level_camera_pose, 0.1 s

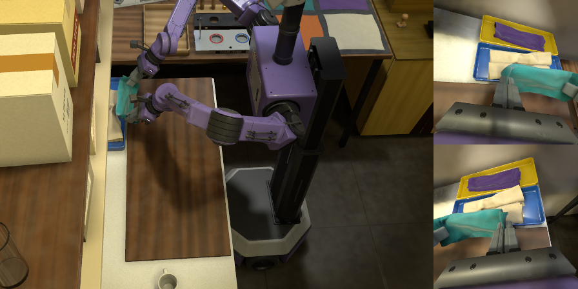R -237 1450 1327, -64 73 -25, -21 14 97, 6. L -223 1450 1155, -68 72 14, 5 -14 99, 5. Base. Camera 1540, 5 81 59, 100 -6 0
R441863582436573475479514597006 L444863539432572514505486599005 B500500500

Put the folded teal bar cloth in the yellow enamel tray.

R433863581434571476479513597005 L437863538431571513505486599005
